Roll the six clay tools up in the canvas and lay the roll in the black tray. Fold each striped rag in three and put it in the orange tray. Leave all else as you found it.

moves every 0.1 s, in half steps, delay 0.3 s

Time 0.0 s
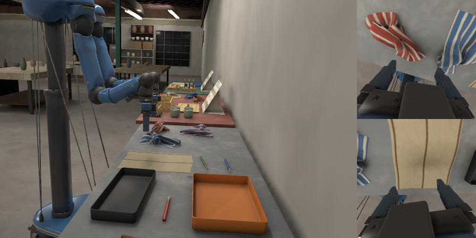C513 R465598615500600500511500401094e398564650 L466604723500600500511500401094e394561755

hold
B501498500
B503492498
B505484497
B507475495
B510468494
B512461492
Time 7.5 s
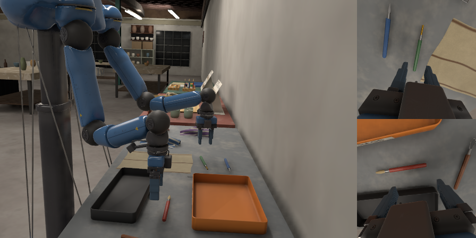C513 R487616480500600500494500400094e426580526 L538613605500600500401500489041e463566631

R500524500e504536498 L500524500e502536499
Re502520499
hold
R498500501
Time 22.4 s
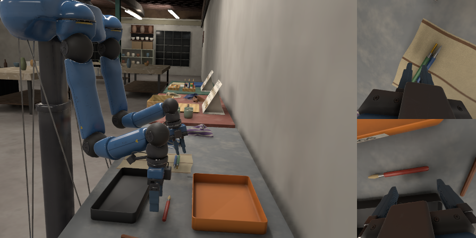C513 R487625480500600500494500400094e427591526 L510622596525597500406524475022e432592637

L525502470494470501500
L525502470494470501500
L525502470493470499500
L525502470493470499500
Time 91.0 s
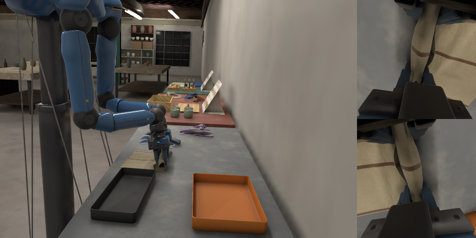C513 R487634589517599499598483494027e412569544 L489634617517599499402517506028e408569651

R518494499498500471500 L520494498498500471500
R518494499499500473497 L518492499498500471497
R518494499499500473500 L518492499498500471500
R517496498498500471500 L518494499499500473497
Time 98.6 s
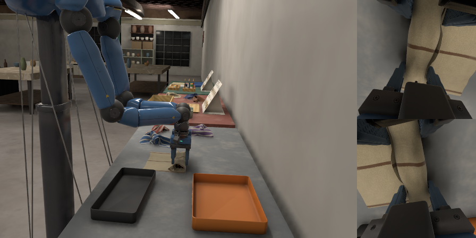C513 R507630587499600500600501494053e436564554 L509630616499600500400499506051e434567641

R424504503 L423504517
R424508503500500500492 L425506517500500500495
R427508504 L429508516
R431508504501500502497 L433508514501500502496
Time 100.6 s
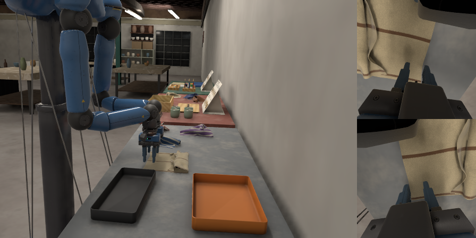C513 R472631589500600500600500494032e408569541 L474631623500600500400500506032e400568654

R500510500 L500512500
R500506500
R500502500500500500492 L498502501500500500492
R502502499 L500502500
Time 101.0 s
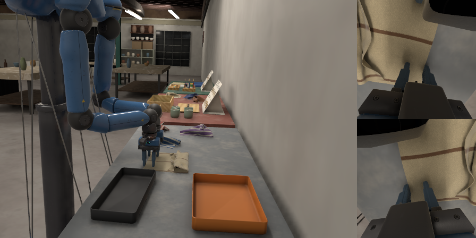C513 R471636589500600500600500494032e408569541 L474636623500600500400500506032e401568654

L503502501
R504502500 L504502500500500500490
R506502499 L504502500500500500493
R506502499500500500490 L504502500
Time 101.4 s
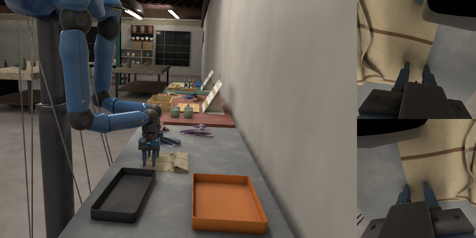C513 R472636589500600500600500494032e408569541 L474636623500600500400500506027e401568653

R504502500500500500490 L504502500500500500497
R504502500 L504502500
R504502498500500500497 L503502501500500500497
R504502500 L503502501
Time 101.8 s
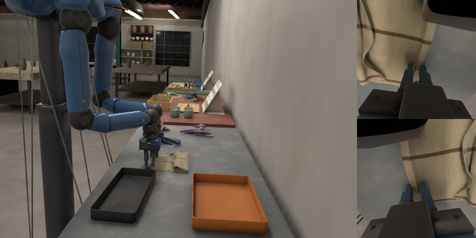C513 R472636589500600500600500494016e409569541 L475636623500600500400500506015e402569653

R506502499500500500494 L505502502500500500494
R508502498500500500494 L507502501500500500494
R509502500500500500495 L509502500500500500495
hold
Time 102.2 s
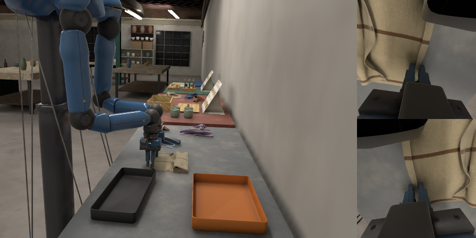C513 R473636589500600500600500494005e409569542 L476636623500600500400500506005e402569653

hold
hold
R502502499
R504494498499500498500 L504494500
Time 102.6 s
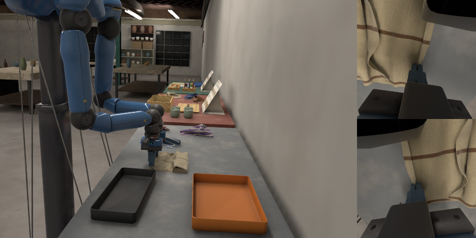C513 R475636589500600500600500494002e410569542 L477636623500600500400500506002e403569652

R508484498 L507482501501500497500
R512470498500500496500 L510470501500500496500
R516460500499500494500 L512462500499500494500
R520458498499500494500 L518458499501500493500
R524458498501500493500 L522458499501500493500
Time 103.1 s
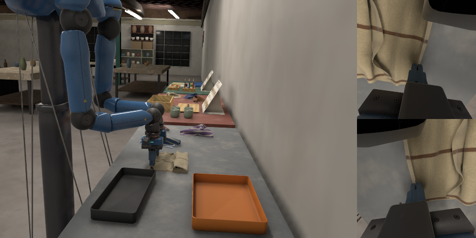C513 R476634589501600500600499494002e410569542 L478633623501600500400501506002e404569652

R529460498500500491500 L529458498501500493500
R533460498498500492500 L531460499501500493500
R535462497499500494500 L533464498500500491500
R535464497499500494500 L535464497498500492500
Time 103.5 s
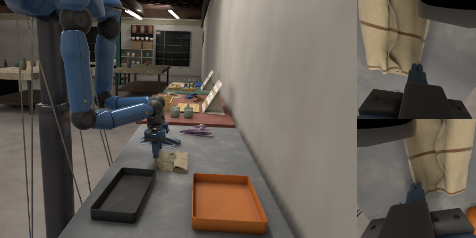C513 R481624589507600500600493494002e411569543 L483624622507600499400507506002e404569652

R536466499499500494500 L536466499499500494500
R538468499499500494500 L538468499502500495500
R539472497499500494500 L540472498502500495500
R544474496499500494500 L544474496500500496500
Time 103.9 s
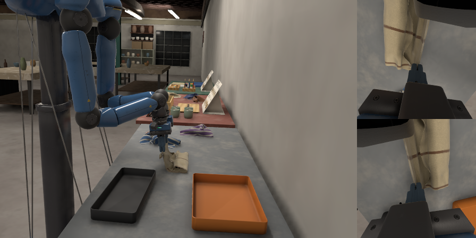C513 R488616588512599499599488494002e414569545 L490616622512599499401512506002e408569650

R544476496 L544476496500500496500
R544478496501500497500 L545478498
R542482497501500497500 L543482499
R540486498 L540484498
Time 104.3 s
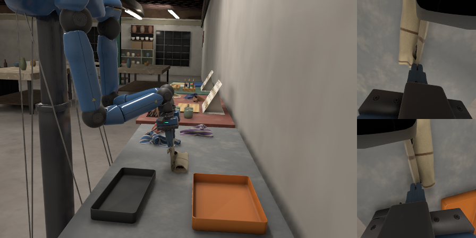C513 R498610587516599499599484494002e420568548 L500610621516599499401516506002e415569648

R536488499499500498500 L535488497
R530490497 L529492498
R521492497 L522494499499500498500
R515494498 L515494498
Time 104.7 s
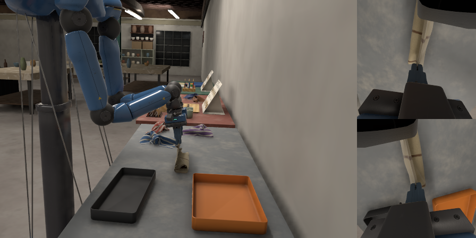C513 R507606587517599499598483494002e427567551 L509606621517599499402517506002e424569645

L506496499
hold
hold
hold
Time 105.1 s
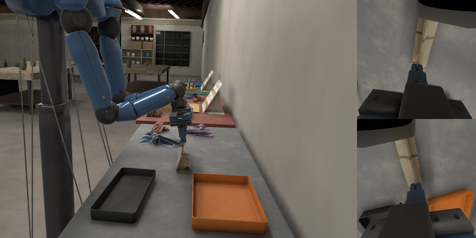C513 R511605587517598499598483494002e431566552 L513605620517599499402517506002e429568644

hold
hold
hold
hold
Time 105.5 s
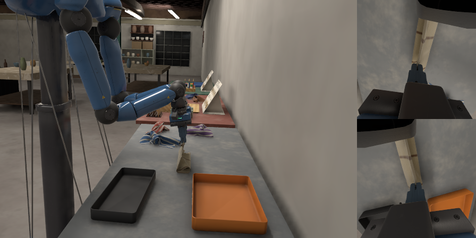C513 R511605587517598499598483494002e432565552 L513605620517598499402517506002e429568643

hold
hold
hold
hold
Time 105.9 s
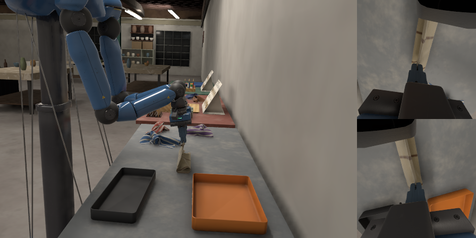C513 R511605587517598499598483494002e432565552 L513605620517598499402517506002e429568643

hold
hold
hold
hold
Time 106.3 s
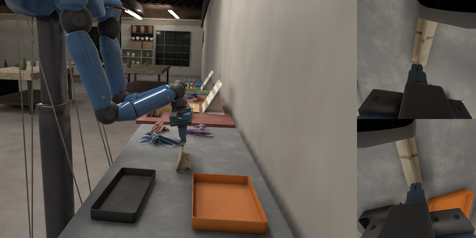C513 R511605587517598499598483494002e431565552 L513605620517598499402517506002e429568643

hold
hold
R508502498 L507502501
R517506498 L515506498
R525512495 L525512495
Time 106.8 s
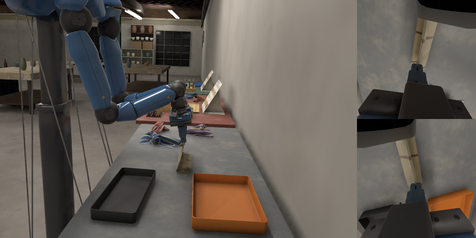C513 R511605587517598499598483494002e432565552 L513605620517598499402517506002e429568643

R531516494 L531516494
R533518493 L536518494
R536518494 L536518494
R534520495 L534520495
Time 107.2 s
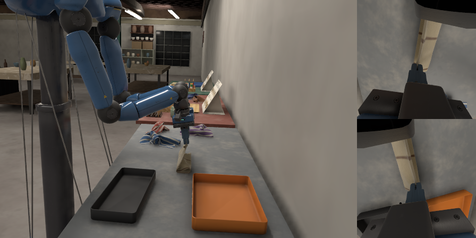C513 R515607586517599499598483494002e434565553 L517607620517599499402517506002e432568643

R532522496500500500500 L532522496
R529524495 L530524497500500500500
R530524497500500500500 L529526498501500502500
R529528498 L529526498
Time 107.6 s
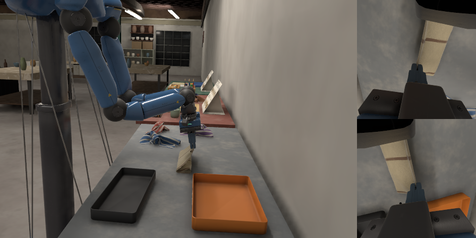C513 R523611585517599499598483494002e439563554 L525611619517599499402517506002e438566641

R529528498501500502500 L529528498
R526530497 L526530497500500500500
R524532498 L524532498
R522532499498500501500 L522534499501500502500
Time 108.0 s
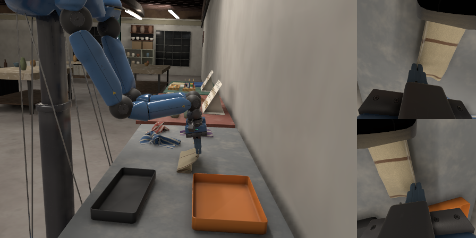C513 R530618584516599499599484494002e445560555 L532617618516599499401516506002e445564640

R520534498499500503500 L520532498
R517534498 L516532500
R513532499 L513532499498500501500
R507528501 L509530500
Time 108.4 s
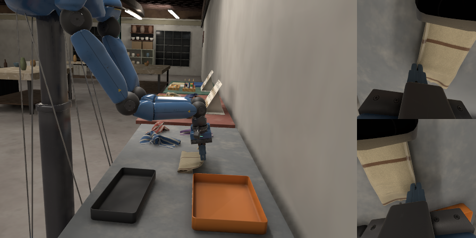C513 R535625584515599499599485494002e451557557 L537625618514599499401514506002e451561638

R504522500 L504524500500500500500
R502518499 L502518499
R502512499 L502510499
L500504500
